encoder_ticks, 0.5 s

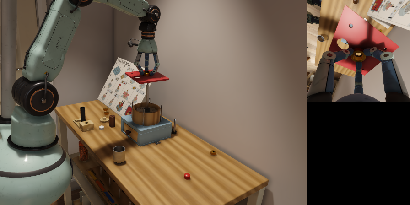R joints -9 13 89 -1 71 11, 475 75 319, 0 1 -100, 100 -3 0, 31, tips 0 -23 146, 18 11 145, -22 12 146. Torso joints 283. Base. Camera -203 -941 641, 54 76 -36, 82 -57 5
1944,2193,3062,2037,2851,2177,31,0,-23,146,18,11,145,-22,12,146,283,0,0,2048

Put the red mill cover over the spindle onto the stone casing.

1956,2202,3068,2033,2836,2144,16,0,1,134,-7,-4,128,8,-8,126,283,0,0,2048
